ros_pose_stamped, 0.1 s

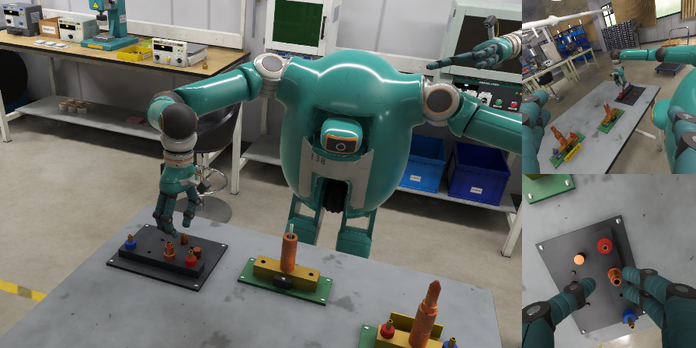R 555 -265 119, 8 2 -100, 96 -27 7, 28, tips 0 -23 146, 12 22 147, -12 22 147. L 132 241 450, 67 -72 -19, -73 -59 -34, 126, tips 0 75 145, 12 -74 147, -12 -74 147. Base. Camera 1267 120 681, -85 -25 -47, -31 95 6
right_pose: {position: {x: 0.5548, y: -0.2654, z: 0.1191}, orientation: {x: 0.795, y: 0.605, z: 0.036, w: 0.016}}
right_gripper: {position: 0.0284}
right_thumb: {thumb_x: 0.0000, thumb_y: -0.0233, thumb_z: 0.1457}
right_index: {index_x: 0.0115, index_y: 0.0221, index_z: 0.1469}
right_middle: {middle_x: -0.0115, middle_y: 0.0222, middle_z: 0.1469}
left_pose: {position: {x: 0.1322, y: 0.2411, z: 0.4497}, orientation: {x: 0.644, y: -0.427, z: 0.617, w: 0.148}}
left_gripper: {position: 0.1261}
left_thumb: {thumb_x: 0.0000, thumb_y: 0.0752, thumb_z: 0.1454}
left_index: {index_x: 0.0115, index_y: -0.0741, index_z: 0.1465}
left_middle: {middle_x: -0.0115, middle_y: -0.0741, middle_z: 0.1465}
base: {forward: 0.0000, left: 0.0000, turn_left: 0.000}

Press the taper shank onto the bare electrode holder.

right_pose: {position: {x: 0.5603, y: -0.2839, z: 0.1001}, orientation: {x: 0.794, y: 0.608, z: 0.018, w: 0.029}}
right_thumb: {thumb_x: 0.0000, thumb_y: -0.0234, thumb_z: 0.1457}
right_index: {index_x: 0.0115, index_y: 0.0223, index_z: 0.1469}
right_middle: {middle_x: -0.0115, middle_y: 0.0223, middle_z: 0.1468}
left_pose: {position: {x: 0.1322, y: 0.2407, z: 0.4498}, orientation: {x: 0.644, y: -0.427, z: 0.617, w: 0.148}}
base: {forward: 0.0000, left: -0.0001, turn_left: 0.000}
